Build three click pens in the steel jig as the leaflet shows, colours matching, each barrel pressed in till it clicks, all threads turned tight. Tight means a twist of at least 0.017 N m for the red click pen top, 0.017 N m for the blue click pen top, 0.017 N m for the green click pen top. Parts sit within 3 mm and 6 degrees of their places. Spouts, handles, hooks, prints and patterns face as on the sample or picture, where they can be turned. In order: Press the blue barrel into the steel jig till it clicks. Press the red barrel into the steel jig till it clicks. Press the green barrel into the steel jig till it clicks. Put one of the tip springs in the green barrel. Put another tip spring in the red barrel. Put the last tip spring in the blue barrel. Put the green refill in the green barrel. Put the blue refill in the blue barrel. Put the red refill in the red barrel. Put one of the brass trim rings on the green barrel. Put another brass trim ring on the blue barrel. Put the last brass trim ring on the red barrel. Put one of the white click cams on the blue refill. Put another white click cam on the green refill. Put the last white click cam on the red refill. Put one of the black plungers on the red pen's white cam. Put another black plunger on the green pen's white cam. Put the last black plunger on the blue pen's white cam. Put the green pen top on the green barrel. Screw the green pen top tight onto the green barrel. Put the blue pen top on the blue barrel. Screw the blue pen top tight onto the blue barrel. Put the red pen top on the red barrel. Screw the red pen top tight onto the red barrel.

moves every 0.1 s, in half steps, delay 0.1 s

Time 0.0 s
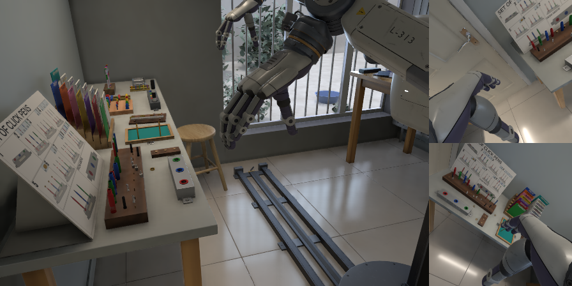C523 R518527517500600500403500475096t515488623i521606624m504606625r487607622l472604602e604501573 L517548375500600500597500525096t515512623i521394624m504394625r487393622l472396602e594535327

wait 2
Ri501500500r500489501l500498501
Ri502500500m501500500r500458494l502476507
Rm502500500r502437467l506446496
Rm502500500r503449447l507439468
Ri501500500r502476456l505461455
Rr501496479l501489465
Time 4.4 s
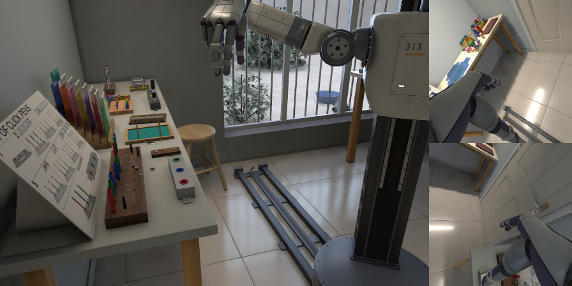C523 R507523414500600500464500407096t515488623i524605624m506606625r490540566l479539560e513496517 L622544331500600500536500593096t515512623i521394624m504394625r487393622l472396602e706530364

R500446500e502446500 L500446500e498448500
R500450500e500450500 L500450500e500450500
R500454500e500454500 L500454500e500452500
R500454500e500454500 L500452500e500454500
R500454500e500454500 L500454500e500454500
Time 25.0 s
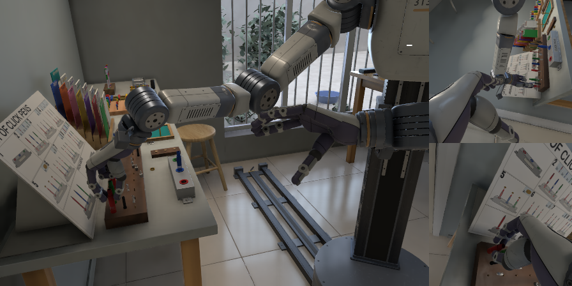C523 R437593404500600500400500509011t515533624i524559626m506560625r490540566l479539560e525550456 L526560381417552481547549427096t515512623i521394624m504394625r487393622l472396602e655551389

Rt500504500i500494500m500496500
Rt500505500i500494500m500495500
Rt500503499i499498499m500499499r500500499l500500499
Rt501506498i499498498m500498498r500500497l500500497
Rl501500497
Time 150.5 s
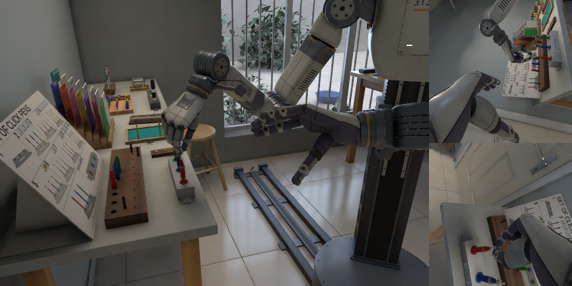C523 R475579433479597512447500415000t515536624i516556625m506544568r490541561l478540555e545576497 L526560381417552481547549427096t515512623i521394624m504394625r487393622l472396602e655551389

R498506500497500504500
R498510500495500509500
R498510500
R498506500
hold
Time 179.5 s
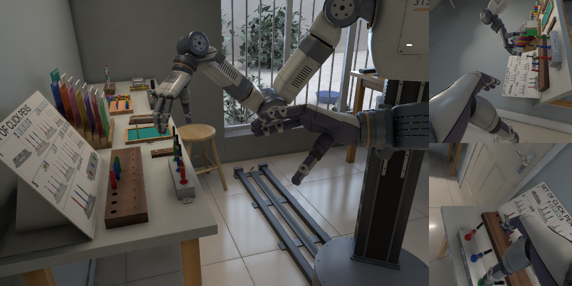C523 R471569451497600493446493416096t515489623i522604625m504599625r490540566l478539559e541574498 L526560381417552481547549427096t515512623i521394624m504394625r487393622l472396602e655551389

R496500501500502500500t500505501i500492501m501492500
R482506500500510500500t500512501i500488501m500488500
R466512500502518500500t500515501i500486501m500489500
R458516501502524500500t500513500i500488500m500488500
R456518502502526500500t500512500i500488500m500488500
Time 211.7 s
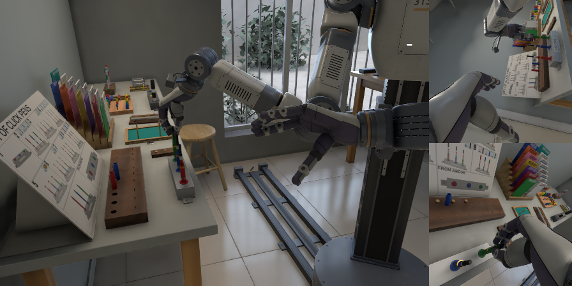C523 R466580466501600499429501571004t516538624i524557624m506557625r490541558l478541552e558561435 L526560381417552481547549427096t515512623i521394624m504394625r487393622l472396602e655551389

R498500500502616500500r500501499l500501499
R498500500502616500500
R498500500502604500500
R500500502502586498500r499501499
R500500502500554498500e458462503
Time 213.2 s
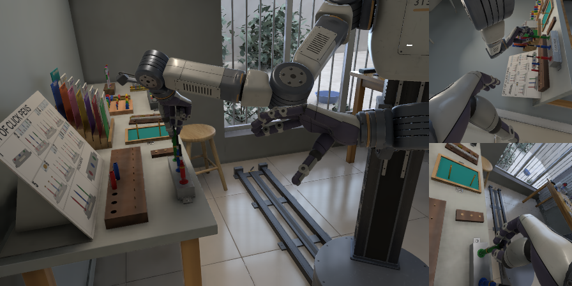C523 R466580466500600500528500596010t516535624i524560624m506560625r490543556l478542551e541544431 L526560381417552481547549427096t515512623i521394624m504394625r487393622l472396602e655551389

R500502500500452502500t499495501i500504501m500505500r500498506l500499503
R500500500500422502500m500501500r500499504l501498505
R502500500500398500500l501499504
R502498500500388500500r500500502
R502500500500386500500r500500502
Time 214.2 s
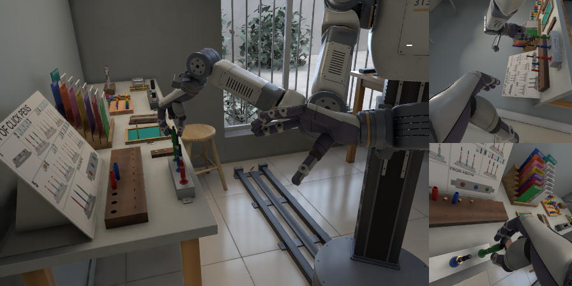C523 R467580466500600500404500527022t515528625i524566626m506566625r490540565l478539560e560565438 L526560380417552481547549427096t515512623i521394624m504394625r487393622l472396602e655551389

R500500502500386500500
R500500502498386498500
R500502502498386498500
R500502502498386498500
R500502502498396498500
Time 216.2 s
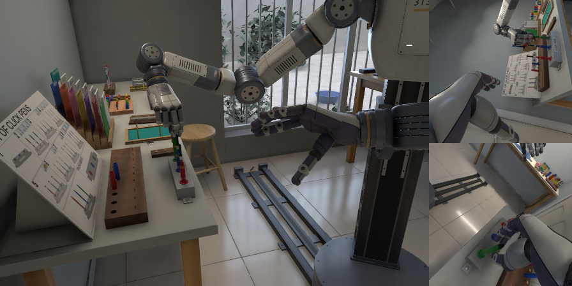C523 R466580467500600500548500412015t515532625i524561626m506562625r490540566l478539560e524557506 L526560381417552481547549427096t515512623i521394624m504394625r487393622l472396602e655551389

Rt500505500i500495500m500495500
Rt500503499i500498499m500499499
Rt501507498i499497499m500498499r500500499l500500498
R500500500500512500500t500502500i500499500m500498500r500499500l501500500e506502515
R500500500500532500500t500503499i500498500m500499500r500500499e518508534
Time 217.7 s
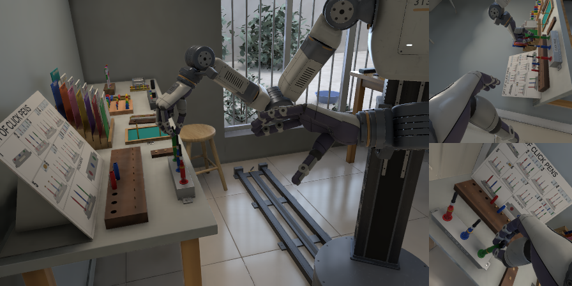C523 R467580467500600500405500467004t515538624i524556625m506558625r490540558l479540553e550577507 L526560381417552481547549427096t515512623i521394624m504394625r487393622l472396602e655551389

R499502496502614500500e502518403
R500500498502614500500
R499500496500614498500t501510497i499495498m500495498r500501499l500501499
R498500498502614498500e482482375
R496500499502614498500e491468338
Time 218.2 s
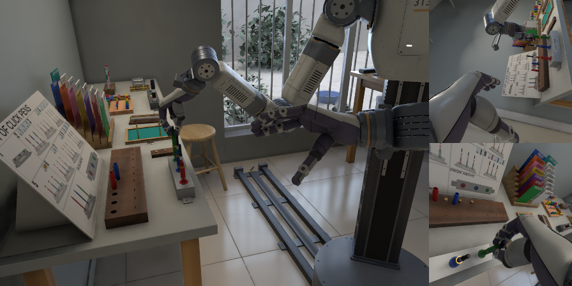C523 R466580467499600499421500561004t515538624i524556625m506558625r490541556l478542551e549578481 L526560381417552480547549427096t515512623i521394624m504394625r487393622l472396602e655551389

R498500498502614498500t502510497r499502499e494446315
R499500496502612498500e487420320
R501500496502614498500e472394342
R499500496502606498500e458380376
R500500498502594498500e450378410
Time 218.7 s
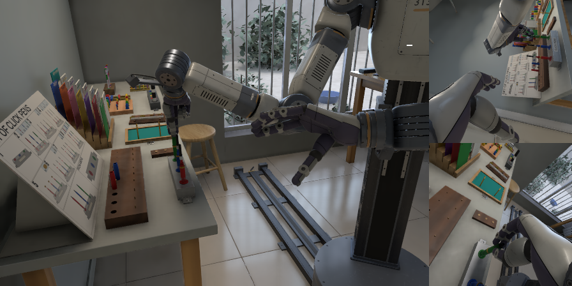C523 R466580467499600500506501600003t515538624i524556625m506558625r490543556l478542551e544558441 L526560380417552481547549427096t515512623i521394624m504394625r487393622l472396602e655551389

R499500496502566498500e459406447
R499500496500534498500
Rt501508498i499496499
Rt501506498i499497499m500496498
hold
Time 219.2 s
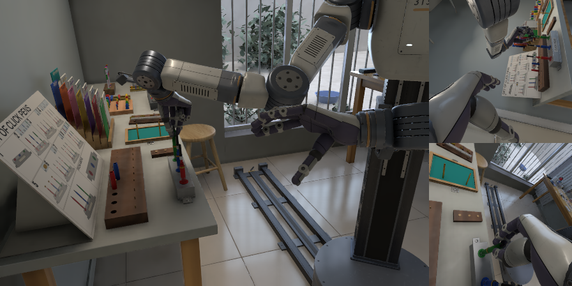C523 R466580466500600500536500593004t515538624i524556625m506558625r490543556l478542551e539546434 L526560381417552481547549427096t515512623i521394624m504394625r487393622l472396602e655551389

Rt501505499i499498500m500497499
R500500500500498500500t500502500i500499500m500499500e503496494
R500500500500494500500t500499500i500501500m500501500e507494489
R500500498500492500500t500497500i500503500m500503500e508492487
R500500500500490500500t500495500i500505500m500505500e510494487
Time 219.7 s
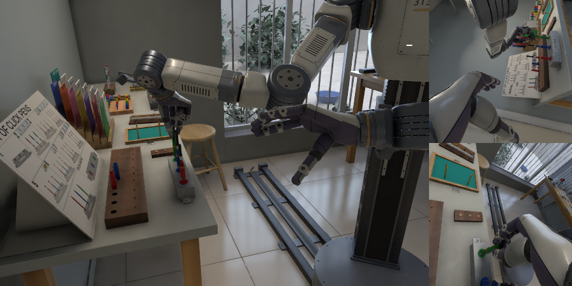C523 R466580466500600500534500594007t515536625i524557626m506559625r490543556l478542551e539545433 L526560381417552481547549427096t515512623i521394624m504394625r487393622l472396602e655551389

R500500500500482500500t500491500i500509500m500509500r500498504l501498503e517502488
R500500500500468500500t500493500r500499504l500499503
R502500500500438500500t500496500i500504500m500503501r500498507l500499504
R502502500500410500500l500499502e569560501
R502502498500394500500m500499500r500500504l501498504
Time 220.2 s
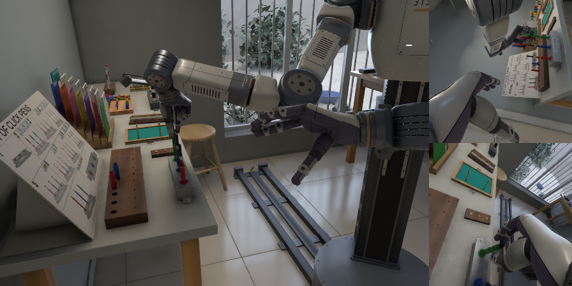C523 R466580466500600499501501600024t515528625i524566625m506567625r490541561l478541555e545548430 L526560381417552481547549427096t515512623i521394624m504394625r487393622l472396602e655551389

R502500500502390502500r500500502l501499504
R502500500500390502500r500500502
R502502502500390500500r500500502
R502502502500392500500r500500502l500500501e521548540
R500500502500392500500
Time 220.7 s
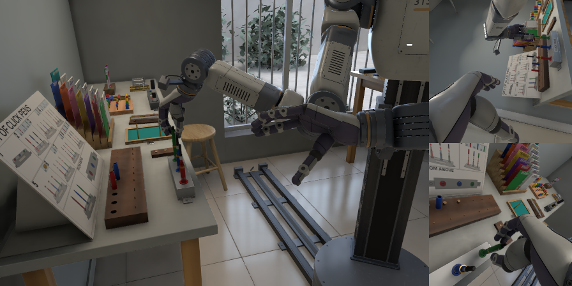C523 R466581466500600500414501552023t515528625i524566625m506566625r490541566l479539559e561564436 L526560381417552481547549427096t515512623i521394624m504394625r487393622l472396602e655551389

R500500502500390500500
R500500502500390500500
R500502502500390500500
R500502502498390500500
R500502502498390498500
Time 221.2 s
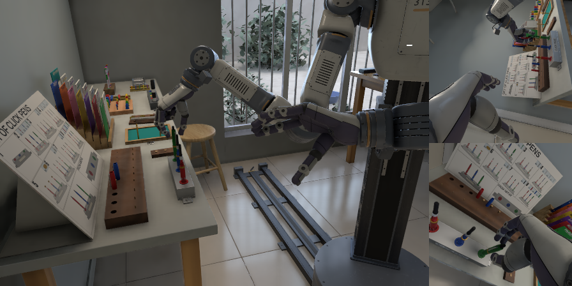C523 R466580467499600501408500461023t515528625i524566625m506566625r490541566l478539560e553572453 L526560381417552481547549427096t515512623i521394624m504394625r487393622l472396602e655551389

R500502502498390498500
R500502502498398498500
R500502502500408498500
R498500500500414498500e449490607
R498500500500414498500e452488647
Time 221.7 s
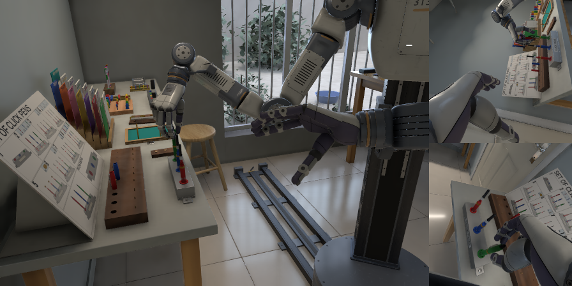C523 R466581466499600501469500405023t515528625i524566625m506566625r490541566l478539560e539571474 L526560380417552481547549427096t515512623i521394624m504394625r487393622l472396602e655551389

R501502504499412496500e451472655
R501502504499406496500e443446636
R500502502498400498500e434422613
R500502502498402498500e434412585
R500502502500416498500e442414554
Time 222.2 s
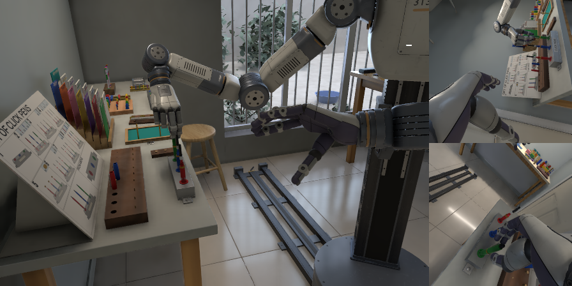C523 R466581467499600500550501413023t515528625i524566625m506566625r490541566l478539560e524557506 L526560381417552481547549427096t515512623i521394624m504394625r487393622l472396602e655551389

R498500502500448498500
hold
R500500500
R500500500500500500500
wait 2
Rt500506500i500495500m500495500
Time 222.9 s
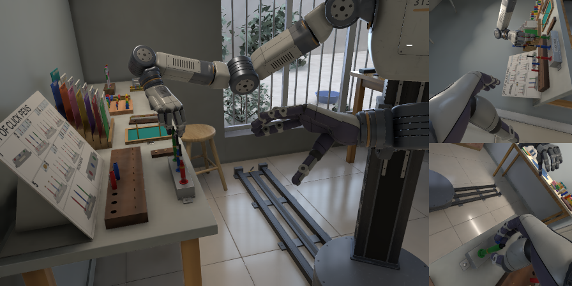C523 R466581467500600500568500427023t515528625i524566625m506566625r490541566l478539560e519550509 L526560381417552481547549427096t515512623i521394624m504394625r487393622l472396602e655551389

hold
Rt500506500i500494500m500495500
Rt500505500i500494500m500495500
Rt500505500i500494500m500495500
Rt500505500i500494500m500495500
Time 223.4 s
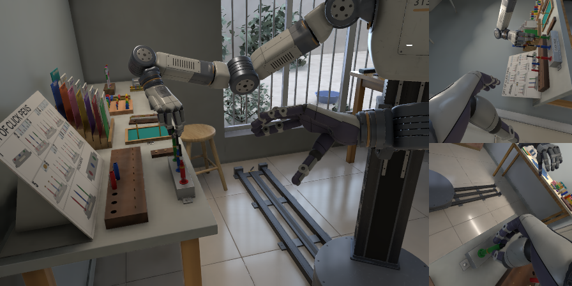C523 R466581467500600500568500427008t515535625i524558626m506558625r490541566l478539560e519550509 L526560381417552481547549427096t515512623i521394624m504394625r487393622l472396602e655551389

Rt500501499i500499499m500495500
Rt500503499i499497499m500499500
Rt501508498i499496499m500498499r500500499l501500499
Rt501512497i499494499m500498498r500500497l501500497
R500500500500510500500t501510497i499495498e504500516
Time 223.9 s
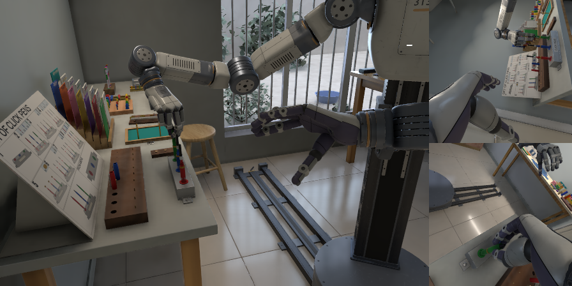C523 R466581467500600500568500427005t515537625i524556626m507557626r490541565l479539558e519550509 L526560381417552481547549427096t515512623i521394624m504394625r487393622l472396602e655551389

R500500500500530500500r500500497e515504534
R502502500500556500500m499496498r500500497l500500498e532520544
R502502500500584500500l500500498
R502500500500604500500r500500497l500501498
R502500502500610500500t502509497r500500497l501501498
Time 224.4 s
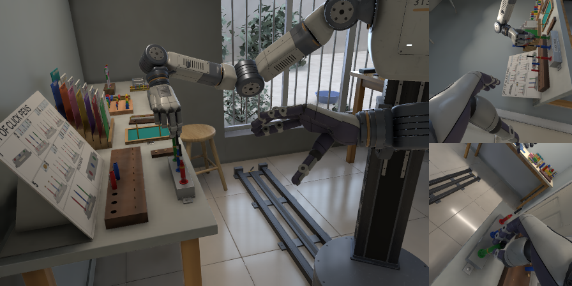C523 R466581467500600501521501402004t514537624i524556625m506557625r490540561l479540555e529558517 L526560381417552481547549427096t515512623i521394624m504394625r487393622l472396602e655551389

R502500500500612500500t502510497i498494498m500496498l501501498
R502502500500612500500r500501497l500501498
R502502498500612500500l500501498e566558479
R500500498500612500500t501510497
R500500498500610500500
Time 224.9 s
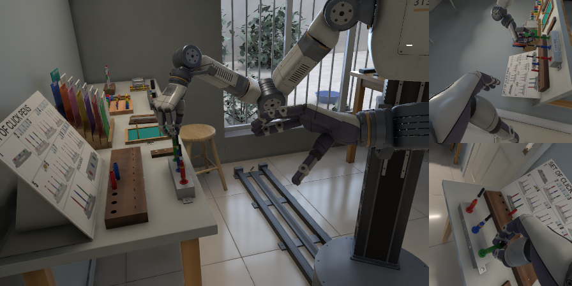C523 R467581467500600500438500421004t515537624i524556626m506557625r490541557l479541552e543570517 L526560381417552481547549427096t515512623i521394624m504394625r487393622l472396602e655551389

R499502496500612500500r500501499l500501499e535536439
R500502498500612500500
R499502496502610500500
R499502496502610500500
R499502496502612500500
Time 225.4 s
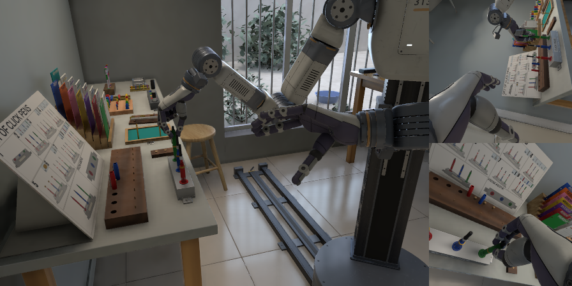C523 R467581467500600499400500506004t514537624i524556626m506557625r490542556l478542551e551579502 L526560381417552481547549427096t515512623i521394624m504394625r487393622l472396602e655551389

R498502498502612498500
R498502498502612498500e479482372
R498502498502612498500e489468336
R500502498502612498500e492446313
R499502496502612498500e483418323
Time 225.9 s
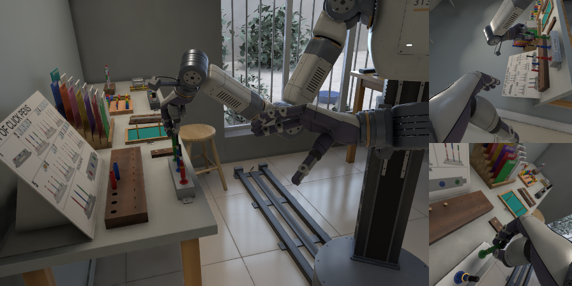C523 R466581467499600499457500590004t514537624i524556626m506557625r490542556l478542551e548574462 L526560381417552481547549427096t515512623i521394624m504394625r487393622l472396602e655551389

R499502496502612498500e468394347
R499502496501606496500e454380381
R499502496501594496500e447384420
R499502496502570498500t503508498r499501499e454410456
R500502498500536500500t504507498i499496499m500496499r499501500l500499501
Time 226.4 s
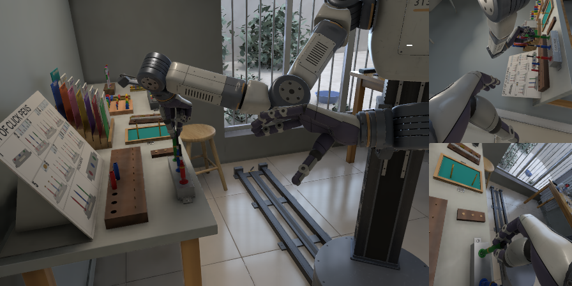C523 R466581467500600500538500592003t512538624i524555625m506557625r490542556l478542551e538548436 L526560381417552481547549427096t515512623i521394624m504394625r487393622l472396602e655551389

Rt505507498r500500501
Rt506508498
Rm500495498
Rt504507498
R500502500500498500500t501503499i500499499m500498499e501494494
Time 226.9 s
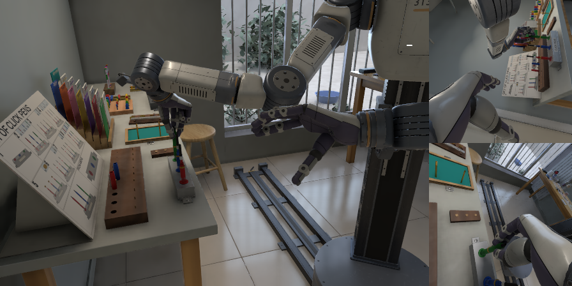C523 R466581466500600500543500590003t513537624i524555626m506557625r490542557l478541552e537546436 L526560381417552481547549427096t515512623i521394624m504394625r487393622l472396602e655551389

R500502500500496500500t499499500i500501500m500501500e503492492
R500500498500492500500t500497500i500503500m500503500e505496491
R500500500500490500500t500495500i500505500m500505500
R500500500500482500500t502491500i501512500m500510500r500499502l501498502
R500500500500468500500t502493500i500513500m500510500r500497504l501498503
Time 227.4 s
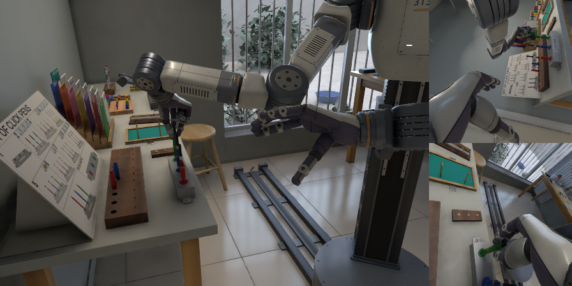C523 R466582467500600500535500594015t512532624i524560625m506563625r490542558l478541552e539546434 L526560381417552481547549427096t515512623i521394624m504394625r487393622l472396602e655551389

R500500498500438500500t502496500i499508500m500504500r500499506l501498503
R500500500500408500500i499501500m500499500l500499505
R502500500500390500500t501500500i500498500r500501503l500500504
R502500500500386500500i500498500r500500502
R502500500500384500500r500500502l501500502
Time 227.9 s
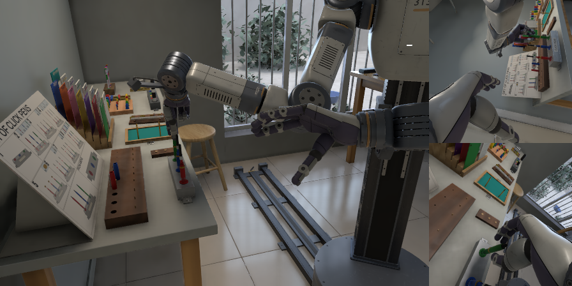C523 R466582466500600499470501595024t514528624i524567625m506567625r490541564l478539558e551556433 L526560380417552481547549427096t515512623i521394624m504394625r487393622l472396602e655551389

R502500500500384502500i500499500
R502500502500386502500l500500501
R502500502500386502500r500499501e509548557
R500500502500386500500
R500502502500384500500
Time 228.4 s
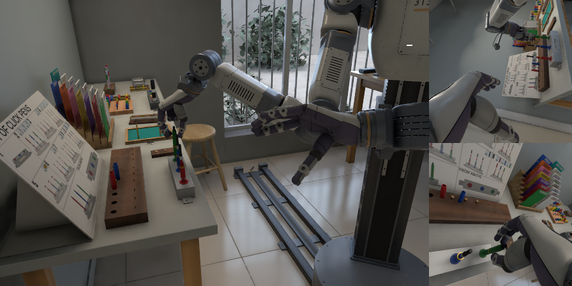C523 R467581466500600500402500517023t515528624i524566625m506566625r490540566l478539560e561570445 L526560380417552481547549427096t515512623i521394624m504394625r487393622l472396602e655551389

R500500502500384500500
R501500504500386500500
R500500502500386498500
R500502502498384496500
R500502502498392496500e429482572
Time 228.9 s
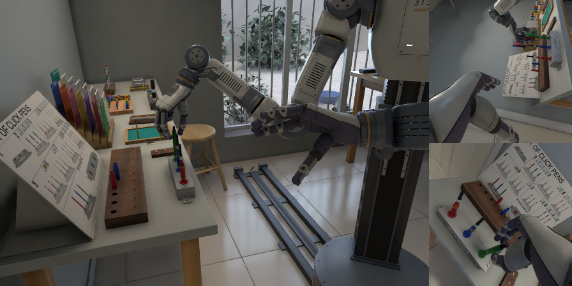C523 R467581466499600501432500427023t515528624i524566625m506566625r490540566l478539560e547574466 L526560381417552481547549427096t515512623i521394624m504394625r487393622l472396602e655551389

R499500504498400498500
R498498502498404498500e442480614
R498498502500398498500e442470661
R501502504502392498500e435446666
R501502504500388498500e427416634
